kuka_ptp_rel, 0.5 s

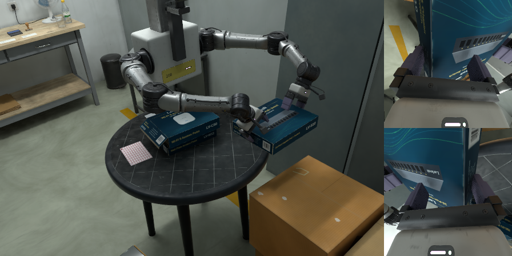R joints 91 19 -97 67 118 -61 39, 646 -19 948, 0 54 -84, 0 -84 -54, 94. L joints 89 38 -93 69 120 -70 26, 646 202 949, 0 -54 -84, 1 -84 54, 94. Torso joints 267. Base. Camera 1449 -880 1724, -70 47 -54, 61 79 -9

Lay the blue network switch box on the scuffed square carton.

R: PTP_REL {A1 0.00, A2 -0.04, A3 0.02, A4 -0.10, A5 0.01, A6 -0.04, A7 -0.05}
L: PTP_REL {A1 0.01, A2 -0.05, A3 0.01, A4 -0.09, A5 0.01, A6 -0.03, A7 -0.04}
SET_base({forward 14.9, left 0.0, turn_left 0.06})
